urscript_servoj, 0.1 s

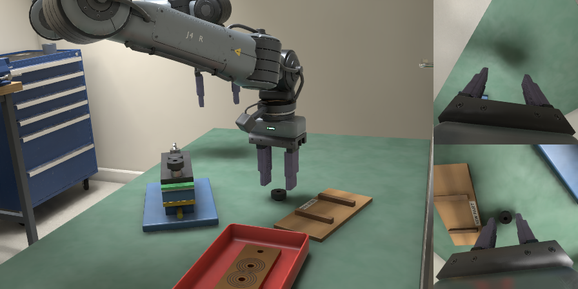R joints 17 0 -27 59 -28 -72 3, 450 -69 899, -1 0 -100, -77 64 1, 42. L joints -8 -3 6 102 -36 -95 -61, 377 222 1002, 0 1 -100, 100 -1 0, 72. Torso joints 713. Base. Camera 258 -910 1237, 9 95 -29, 99 -11 -6
servoj([0.2920, 0.0041, -0.4798, 1.0334, -0.4865, -1.2627, 0.0496]) # right
rq_move(142) # right
servoj([-0.1336, -0.0561, 0.1000, 1.7794, -0.6305, -1.6523, -1.0608]) # left
rq_move(59) # left
set_torso([0.713])
set_base([0.000, 0.000, 0.0000])

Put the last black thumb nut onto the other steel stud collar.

servoj([0.3187, 0.0023, -0.5139, 0.9452, -0.4509, -1.1918, 0.0358]) # right
set_base([0.000, 0.000, -0.0001])
